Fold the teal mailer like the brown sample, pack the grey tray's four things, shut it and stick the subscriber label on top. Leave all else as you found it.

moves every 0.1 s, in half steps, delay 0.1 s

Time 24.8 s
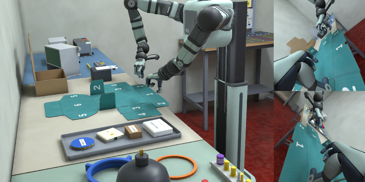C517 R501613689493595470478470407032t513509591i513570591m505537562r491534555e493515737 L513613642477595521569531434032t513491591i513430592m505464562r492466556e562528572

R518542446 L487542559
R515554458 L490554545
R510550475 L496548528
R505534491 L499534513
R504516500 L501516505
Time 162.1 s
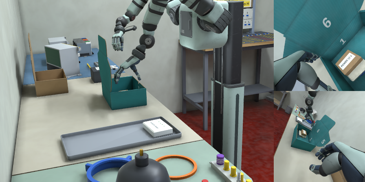C517 R472580743507595469465474410026t512520605i518559606m504558606r489559602e523492784 L487597624500600500596500529081t513517600i518408603m503404602r490404598e536489608

L541498397499496502500
L540500399498496503500i500497498
L539502398496496507500i500497498
L540504396496496511500i500497498
L540504396495496513500i500497498
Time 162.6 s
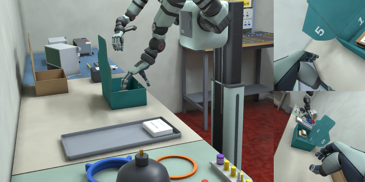C517 R472580743507595469465474410026t512520605i518559606m504558606r489559602e523493784 L497598595497600499595503532081t513518600i517407603m503404601r490403598e558492581

L540504396495496513500i500497498e600540426
L540504396496496511500i500497498
L541506397496496511500i500497498
L540506399494496510500i501496498
L539506400494496510500e558522483
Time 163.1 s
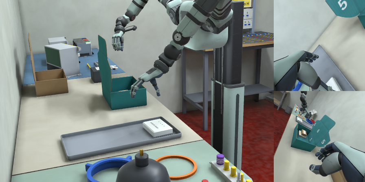C517 R472579743507595470465474410026t512520605i518559606m504558606r489559602e523493784 L507599568486599495592515535081t513518600i517407603m503404601r490403598e583501566

L537506408496496511500e525504496
L525502441496498507500i500497498e503496502
Li500497498e496496502
Li500497498
Li500497498
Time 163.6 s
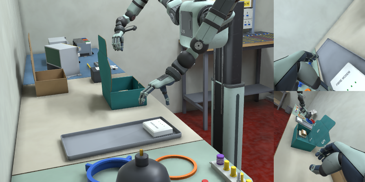C517 R472579743507595470465474410026t512520605i518559606m504558606r489559602e523493784 L513600552480598492591522536081t513518600i518407603m503404601r490403598e587502566

Li500497498
Li500497498
L502514501i500497498
L501542503i500497498
L501566505i500497498
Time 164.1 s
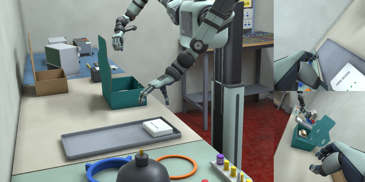C517 R472579743507595470465474410026t512520605i518559606m504558606r489559602e523493784 L513602553480598491591522536081t513518600i517407603m503404601r490403598e586505564

L501572505i500497498
L501562505i500496498
L502542504
L503528502e502534492
L502524501i500497498
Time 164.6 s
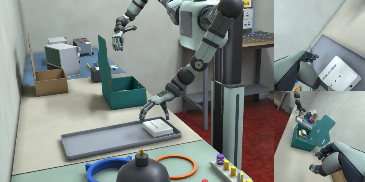C517 R472579742507595470465474410026t512520605i518559606m504558606r489559602e523493784 L513617554480598491591522537081t513518600i517407602m503404601r490403598e584517560

L503520502502500501500
L502508501i500498498
L497500501i500497498
L490498497
L485500494
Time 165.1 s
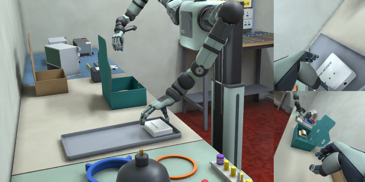C517 R472579743507595470465474410026t512520605i518559606m504558606r489559602e523493784 L512621554480598492590522537081t513518600i517407603m503404601r490403598e584522560

L483502493
L486502496
hold
L504486500t500499500
L509460501
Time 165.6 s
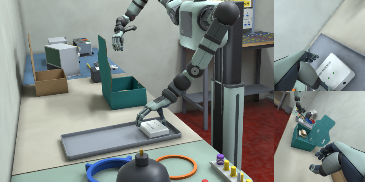C517 R472580743507595470465474410026t512520605i518559606m504558606r489559602e523493784 L509622552480598492590522537081t513518600i517407603m503404601r490403598e581522560

L510450503503500495500
L507456504507500483500
L503468502508500474500
L501474498510500471500
L501482498510500475500
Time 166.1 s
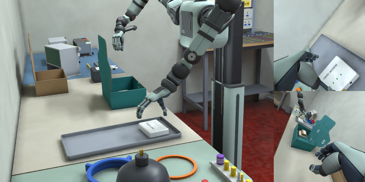C517 R472579743507595470465474410026t512520605i518559606m504558606r489559602e523493784 L511612553492600497592508537081t513517600i517407602m503404601r490403598e579508564

L503490499
hold
hold
hold
L501520505500498500500e494516494
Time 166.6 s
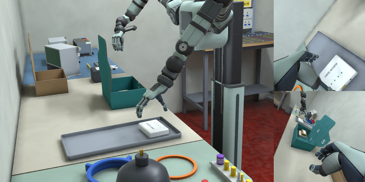C517 R472579743507595470465474410026t512520605i518559606m504558606r489559602e523493784 L511610553500600500593500537081t513517600i517407602m503404601r490403598e578506565

L499542509500496500500e483534490
L500552507e478540490
L501552503
L502546501
L503538502
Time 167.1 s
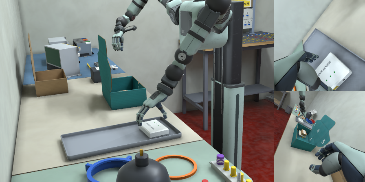C517 R472580743507595470465474410026t512520605i518559606m504558606r489559602e523492784 L511620554501600500592499539081t513517600i517407602m503404601r490403598e574513563

L502520501
hold
hold
hold
Lt500497502i501507503m500503502r500503502
Lt500495503i501509503m500505503r500504503
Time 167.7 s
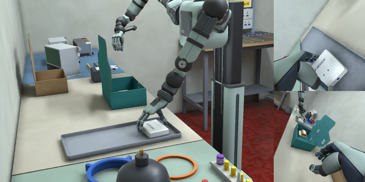C517 R472579743507595470465474410026t512520605i518559606m504558606r489559602e523492784 L511625554500600500592500539081t513517600i517407603m503404601r490403598e571517563

Lr500504503
Lt500494503i500499500m500505503r500505503
Lt500494502m500505501r500506502
Lt500495502m500505501r500506501
Lt500501500m500505500r500505500
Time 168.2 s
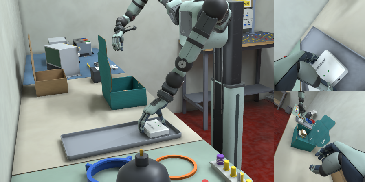C517 R472579743507595470465474410026t512520605i518559606m504558606r489559602e523492784 L511625554500600500592500539081t512510603i518411604m503411605r490410602e572517563

Lm500505500r500505500
Lm500505500r500505500
Lm500505500r500505500
Lm500505500r500505500
Lt500497501m500501500r500502500
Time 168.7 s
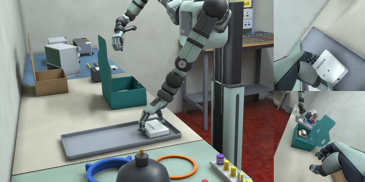C517 R472580743507595470465474410026t512520605i518559606m504558606r489559602e523492784 L511625554500600500592500539081t513512603i518411604m503418605r490418602e572517563

Lt500491502i500503501
Lt500485504i500506502m500501500
L502492501t500485503i500507502m500503500r500502500
L502482501t499486503i500509502m500509500r500504501
L500456504
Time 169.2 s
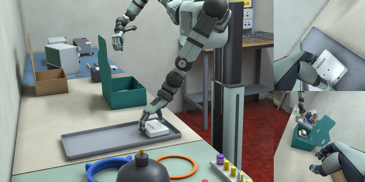C517 R472579743507595470465474410026t512520605i518559606m504558606r489559602e523492784 L511624554501600500592499539079t513507604i518414605m503417605r490417602e572516563

L496422514i499506502
L491412539t499485503i500504501
L481432572500502500500r500503500
L472456597500504500500e461462528
L467468605500504500500e447468532
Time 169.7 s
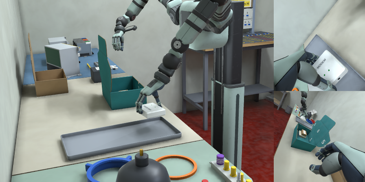C517 R472579743507595470465474410026t512520605i518559606m504558606r489559602e523492784 L508608565500600500592500538079t513508604i518416606m503418605r489418602e574504566

L468472606500504500500t498485503m501508500e438470538
L469472605500504500500
L471472606500504500500
L469472605500504500500
L468476606500504500500
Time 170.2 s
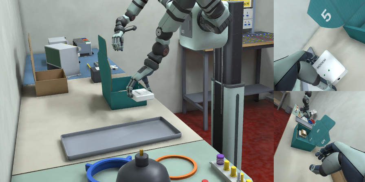C517 R472579743507595470465474410026t512520605i518559606m504558606r489559602e524493784 L498600595500600500594500535079t513509604i518416606m503418605r489418602e554493581

L467480608502504501500
L467486608502504501500
L468494606
L467498605500504500500
L466500607e447510587
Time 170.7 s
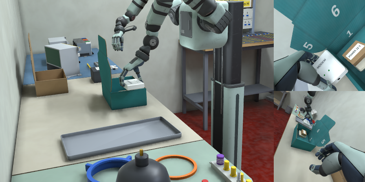C517 R472580743507595470465474410026t512520605i518559606m504558606r489559602e524492784 L488597623500600500595500531079t513509604i518416606m503418605r489418602e537490606

L467502605502504501500t498485503i499504501r501504501e455516585
L469504605e462518586
L469504605500504500500
L467502605500504500500
L467502605500504500500t498486503i500504501r501503500
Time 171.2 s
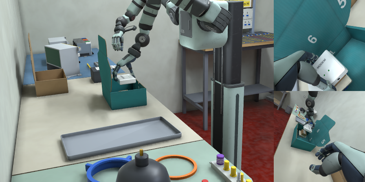C517 R472580743507595470465474410026t512520605i518559606m504558606r489559602e523492784 L480598648500600500596500529079t512508604i517415606m503418605r490418602e528493624

L467502605502504501500e479538569
L475502583e480540542
L489500540e488526516
hold
hold
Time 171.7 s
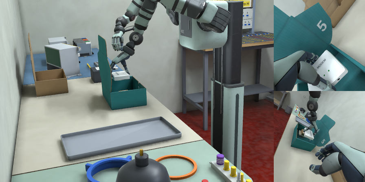C517 R471580743507595469465474410026t512520605i518559606m504558606r489559602e524492784 L473599668500600500596500527080t511509604i518415606m503418605r490417602e524500638

hold
Lt500486503r500504501
L503502499
L503526499e483534493
L503554499e474558489
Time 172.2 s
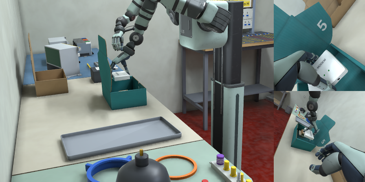C517 R472580743507595469465474410026t512520605i518559606m504558606r489559602e524492784 L473601668500600500596500527079t512508604i518415606m503418605r490418603e523503638

L502570497e470576487
L502572497e474576492
L503570499e478580490
L504566500e484572495
L504552500
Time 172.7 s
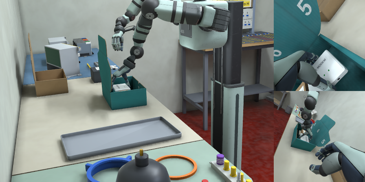C517 R471580743507595470465474410026t512520605i518559606m504558606r489559602e524492784 L473620667501600500596500527079t512508604i518415606m503418605r490418603e517522635

L503534499t499490502i500503501m500506500r500502500
L503516499t500497501i500501500m500502500r500501500
Lt500501500i500501500m500499500r500499500
Li500499500
Lm500499500r500499500
Lt500501500i500499500m500499500r500499500
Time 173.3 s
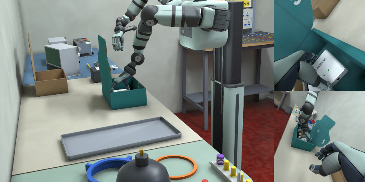C517 R472580743507595469465474410026t512520605i518559606m504558606r489559602e523492784 L473625667500600500596500527081t512510603i518413605m503416605r490416602e516526636

Lt500502499i500499499m500497500r500497500
Lt500505497i500495497m500491499r500491498
Lt500508496i500492496m500490498r500490497
Lt500506496i500491495
Lt500502499i500491494
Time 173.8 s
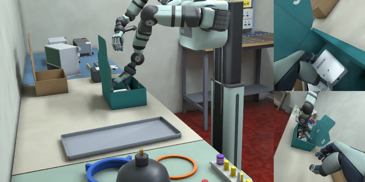C517 R472580743507595469465474410026t512520605i518559606m504558606r489559602e523492784 L473625667500600500596500527081t512518599i518408603m503407604r490407600e516526636

Lt500498501i500496497m500499499
Li500501500
Lt500498500
Lt500499500
hold
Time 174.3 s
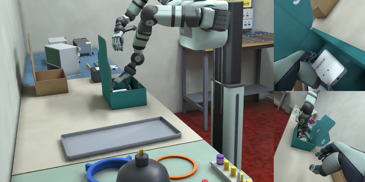C517 R472580743507595469465474410026t512520605i518559606m504558606r489559602e523492784 L473625667500600500596500527081t512515600i518406602m503406603r490406600e516526636

hold
R504474461500508504500t500497500i500502500m500503500r500503500e495472472 L501458498
R506450422498516508500t500494500i500506500m500506500r500506500e492444438 L501418498t500499501i500503502m500502501r500501501
R508438403498520508500t500493500i500507500m500507500r500507500e492432414 L503398495t500496503i500506503m500505503r500504503
R509440401498520508500e496438407 L505400491502498501500t500492503i500510503m500508502r500508502
R505440404497518510500e502442404 L508410486510496506500t500489503i500511502m500511501r500510502
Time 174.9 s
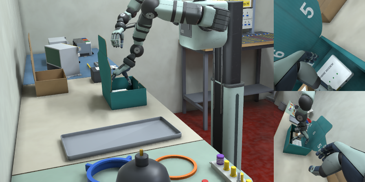C517 R472570728499595468457471415037t512515605i518564606m503564606r489564602e523479768 L473609667500600500596500527081t512514602i518409604m503409605r490408601e519512632

R504440405497518510500e514450409 L509424480522490513500t500488502i500510501m500512500r500511500
R504440405495520509500e527454418 L513440470535484523500t500493501i500509500m500511500r500511500
R506440406497520510500 L514452464546480529500i500509500m500511500r500511500
R507440405497520510500 L518458462551480532500i500510500m500511500r500511500
R505442404497520510500 L516460461550480534500t500496500i500511500m500512500r500511500
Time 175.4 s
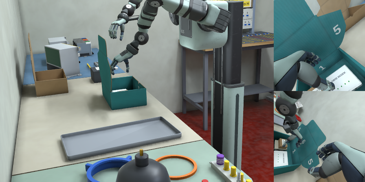C517 R472555703486593467445464424040t512513605i518566606m503566606r489566602e532466746 L475592662481594527592507540063t513501605i518426605m503426605r490425602e525504611

R501450403497520510500 L516462461548480533500t500493500i500511500m500512500r500512500
R495458405497522510500e550486386 L516466465549480531500t500490500i500511500m500511500r500511500
R490474418498518508500e535498396 L512476475541482526500t500489500i500505500m500505500r500505500
R489490436499512506500e515506430 L508484482530486520500t500489500i500504500m500503500r500504500e526540439
R486498448497508505500e505508452 L503488490525490517500t500489500e526542443
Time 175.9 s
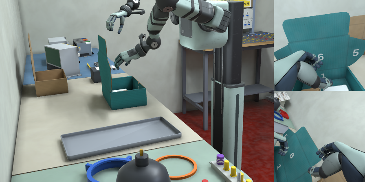C517 R470544679473591468436458435040t512513605i518566606m503566606r489566602e543463721 L477583654451568555580511559038t513491605i517440605m503440605r490439602e533511590

R485500454497508505500e501508462 L504490493524490514500t500499500i500502500e524528458
R488498456498508503500e501508470 L502488489522490513500t500496499i500505499m500503500e512502484
R491500460498508503500e497506477 L498486487521492515500t500498500i500501500m500501500e499490506
R490500462500508504500e494508478 L495484485520492514500t500498500m500499500e484490523
R487502462500508504500e492508477 L491482483520492514500t500494500i500501500m500501500e473496535
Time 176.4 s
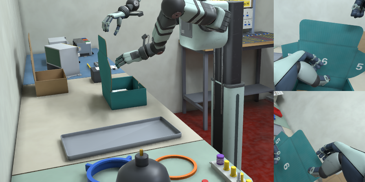C517 R467544668468589468433455440040t512513605i518566606m503566606r489566602e543464715 L477581651440551561574508566028t513484604i517444605m503442605r490441602e536514586

R487502462498508503500e491508479 L491482483521492515500t500499500i500499500m500499500e468516535
R487502455497508505500e489512475 L488484484525490517500t500498500i500499500e469554521
R485502445499510506500e487514471 L483488481528488519500e479588500
R483502437499512506500e481516468 L482490480532488521500e502614473
R488502449498510503500e480516475 L485492482527490518500e519604463
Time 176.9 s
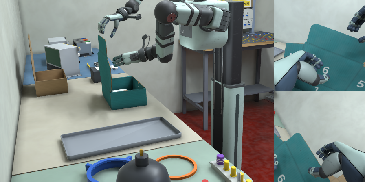C517 R462545654462587470431451447040t512513605i518566606m503566606r489566602e541468707 L473576645428528564567503574026t513481605i518442605m503441605r490441602e530528589

R496500475e486510488 L495494488e517560475
Re493504496 L500494500502498504500
hold
L503498506
hold
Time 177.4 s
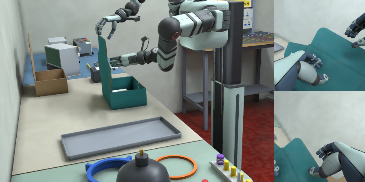C517 R460545649460587471429450450040t512513605i518566606m503566606r489566602e540469706 L471575643424518563564500577026t513480605i518442605m503441605r490441602e532536586

hold
R503516499e479506504 L488498497e508494491
R504532500e461510507 L474498497e514490483
R503540502e453514510 L480498498e512492486
R506536506e454514512 L495500501
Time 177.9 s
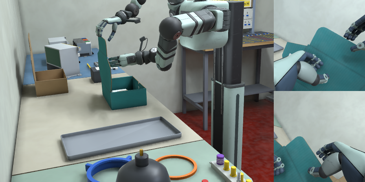C517 R461548648460587471429450450040t512513605i518566606m503566606r489566602e536469706 L468575642424518563564500577026t513480605i518442605m503441605r490441602e534535584

R526524511499500502500e468506523 L502500504500500500500
R548510516e482496531 L505500503
R561508519498500503500e491496523
R561516519497500505500i500497500e491502508 L502502504m500498501
R554530515497500505500e481514493 Lm500496502
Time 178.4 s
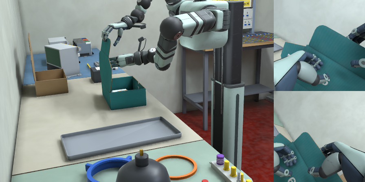C517 R468554651458586470430449450042t512513605i517569606m503566606r489566602e530470712 L468575642424518563564500577024t513480605i517442605m503445604r490441602e534535583

R549540512497500505500i501494500e468524479 L497502501m500494502
R540552511497500505500i501492499e457538463 Li500496501m500493502
R527560509497500505500i501491499m500498499e451552449 L503502495i501495501
R513562505498500503500i500490499e451562444 L524510463m500492502e539522460
R500560500498500503500m500497499e450568450 L547514428i501496501e584534424
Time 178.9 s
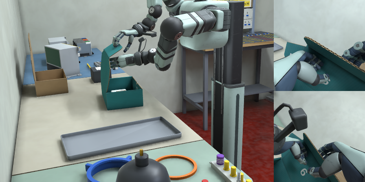C517 R479566654453582467433443452042t512513605i519568605m503567605r489566602e520480703 L468576641424518563564500577026t513480605i518442605m503442605r490441602e537537581

R491558495497500505500i499494499e444570465 L559514407498504499500i500499500e605510415
R483554493497500505500e442572485 L554510402496510500500i499501500m500502499
R473550494496500502500i500502500m500499501e447558504 L535502400489522496500m500503499
R470542496i500505501e465536508 L518496397483534490500m500503499
R491510504m500500501r500498501 L508496394479542485500
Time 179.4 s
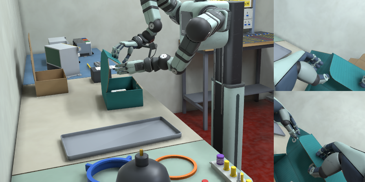C517 R475577652450579465436439453037t512513605i518561604m503565604r489568602e509493699 L480579619429521568570503572028t512480605i517441606m503439606r490441602e560532565

R522476510502500497500r500497501 L502498397478546483500m500501500
R531448511503502495500m500501500e519456532 L468494419480544484500
R523438509504502493500e523440555 L432492449482540487500
R503434506504500493500r500500499e518438577 L438494483487526490500
R487434506504500493500r500501500e511448589 L469498501
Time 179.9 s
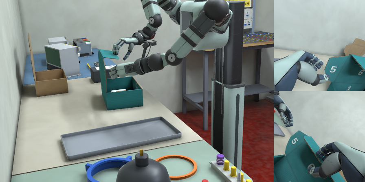C517 R478570653452581466434442453040t512513605i518565605m503566605r490565603e511486707 L475579596462541583591502541027t512480605i517441606m503441606r490441602e569518563

R481438533
R481446565499498497500
R474472584488500484500e479512680
R465498588472502468500e474554697
R456516592463502460500e483590701
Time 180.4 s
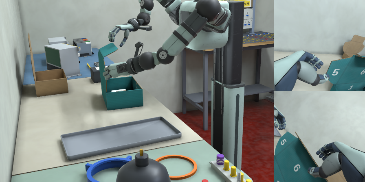C517 R472557666461585464428447455040t512513605i518565605m503566605r490566603e509482750 L472579596467544584593501537027t512480605i517441606m503441606r490441602e565517565

R453522597461502459500t500502500i500499500m500499500r500498500e505612688
R454520600462502462500t500506500i500495500m500495500r500495500
R455520601462504462500r500494500
R455522601463504460500t500505500i500495500m500495500r500494500
R455526598464502458500t500502499i500499500m500499500
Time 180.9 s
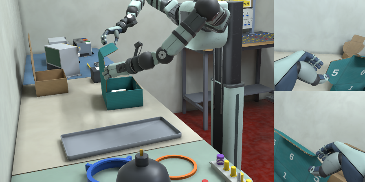C517 R460563691489576436410465473031t512518605i518561605m503562605r490562603e517509790 L471579596467544583593501537027t512480605i517441606m503441606r490441602e565517565

R451534580462502457500t501508498i500496499m500498499
R447544559462504457500t500501500i500499500m500498500
R442558524465504461500t500505500i500497500
R440568493467504465500t500497501i500501501m500501501
R460552481477502475500t500498500m500499500
